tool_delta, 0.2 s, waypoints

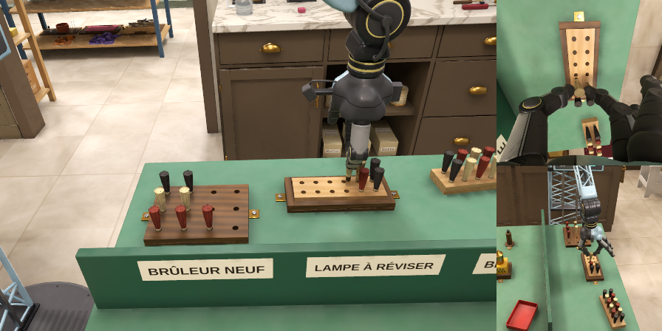R 186 448 649, 1 100 9, 9 -9 99, 15, tips 0 -20 176, 30 111 167, 0 18 178, -30 111 167. Base. Camera 574, -2 59 81, 100 4 0

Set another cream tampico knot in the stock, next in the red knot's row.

R499499519500500499486t500503499i500500500m500497499r500500500
